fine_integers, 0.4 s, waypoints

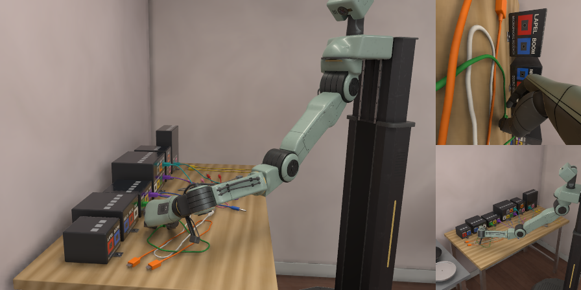R 764 56 18, -21 -76 -62, 95 -30 4, 15, tips 19 32 149, 20 81 150, 8 53 89, -13 49 79. Base. Camera 963 1182 525, -32 -93 -20, -95 32 1
76388,5586,1756,19624,14126,-9193,1522,1941,3229,14897,2019,8050,14985,787,5272,8945,-1342,4875,7925,0,0,0

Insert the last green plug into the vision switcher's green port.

76395,5605,11518,19620,14123,-9198,1483,1977,3226,14902,1958,8075,14969,779,5270,8954,-1344,4875,7937,0,0,1
